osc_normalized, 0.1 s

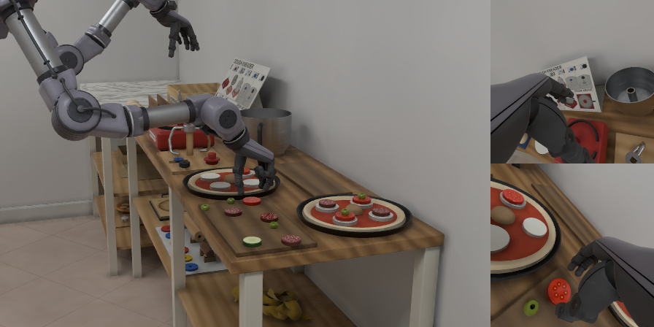R 542 -446 54, 0 0 -100, 100 8 0, 55, tips 15 12 124, 24 82 125, 5 82 126, -11 40 66, -27 38 60. L 650 113 344, 13 -2 -99, -91 -39 -11, 96, tips 15 12 123, 26 -105 124, 5 -106 125, -16 -106 122, -40 -102 103. Base. Camera -282 -1669 512, 53 81 -26, 84 -55 0

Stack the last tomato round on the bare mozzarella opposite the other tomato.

[-0.003, 0.001, -0.025, 0.000, 0.000, 0.000, -0.14, 0.000, 0.000, 0.000, 0.000, 0.000, 0.000, 0.000, 0.000, 0.000, 0.000, 0.000, 0.000, 0.000, 0.000, 0.000, 0.000, 0.000, 0.000, 0.000, 0.000, 0.000, -1.00, 0.000, 0.000, 0.000, 0.000, 0.000, 0.000, 0.000, 0.000, 0.000, 0.000, 0.000, 0.000, 0.000, 0.000, 0.000, 0.000, 0.000, 0.000]
